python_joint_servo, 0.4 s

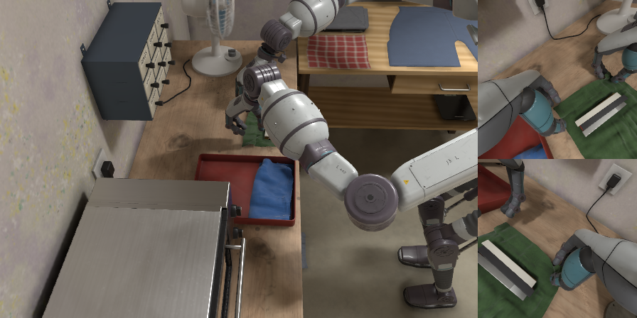R joints 101 52 -86 95 68 -54 40, 792 -220 846, -17 12 -98, 97 20 -14, 20, tips 22 38 153, 30 79 154, 6 78 155. L joints 92 25 -65 89 57 -83 49, 789 -25 900, -30 -10 -95, -94 19 28, 44, tips 21 -26 153, 30 -90 154, 6 -90 154. Torso joints 435. Base. Camera 700 984 1855, 9 -67 -74, -100 -9 -4
right.servo_j([1.756, 0.908, -1.497, 1.667, 1.180, -0.940, 0.695])
right.gripper.move(0.020)
right.move_thumb(0.022, 0.038, 0.153)
right.move_index(0.030, 0.079, 0.154)
right.move_middle(0.006, 0.078, 0.155)
left.servo_j([1.609, 0.433, -1.131, 1.554, 0.992, -1.441, 0.850])
left.gripper.move(0.044)
left.move_thumb(0.021, -0.026, 0.153)
left.move_index(0.030, -0.090, 0.154)
left.move_middle(0.006, -0.090, 0.154)
torso.move(0.435)
base.move(0.000, 0.000, 0.000)

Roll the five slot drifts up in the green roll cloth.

right.servo_j([1.755, 0.912, -1.496, 1.669, 1.181, -0.940, 0.693])
right.gripper.move(0.008)
right.move_thumb(0.021, 0.044, 0.153)
right.move_index(0.030, 0.073, 0.154)
right.move_middle(0.006, 0.070, 0.155)
